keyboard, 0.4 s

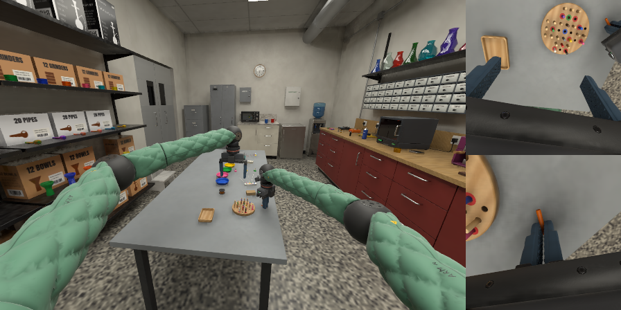R 184 563 860, 0 100 0, 74 0 68, 5. L 1 356 828, 0 100 -1, 98 -1 -21, 110. Camera 575, 0 29 96, 100 0 0

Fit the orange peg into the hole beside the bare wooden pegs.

R> a2 r50 s7 i3 q2 j7 x5 L> d48 r8 w14 k12 q1 l13 x44
